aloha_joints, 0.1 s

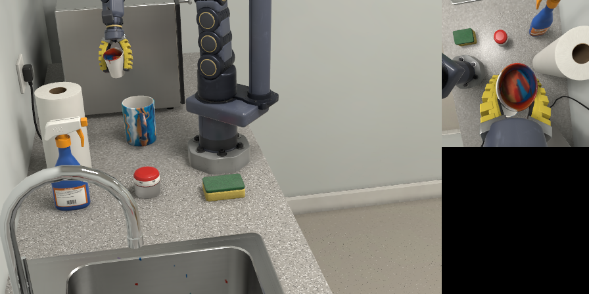R joints 80 2 1 33 28 20 53, 139 -206 268, 38 31 -87, 52 -85 -8, 38. Camera 1186 857 816, -72 -51 -47, -57 82 -2
[1.394, 0.033, 0.011, 0.572, 0.482, 0.356, 0.919, 0.43]

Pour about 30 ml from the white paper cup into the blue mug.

[1.545, 0.047, 0.004, 0.578, 0.454, 0.331, 0.904, 0.37]
